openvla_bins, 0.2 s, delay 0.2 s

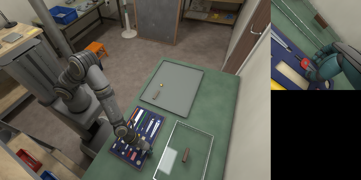R 52 311 729, 11 60 79, 85 35 -39, 32, tips 13 17 104, 18 62 105, 3 62 105. Base. Camera 799, -11 -61 -79

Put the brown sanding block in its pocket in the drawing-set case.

133 105 138 128 127 128 86 128 131 128 128 127 128 128 128 128 128 128 128
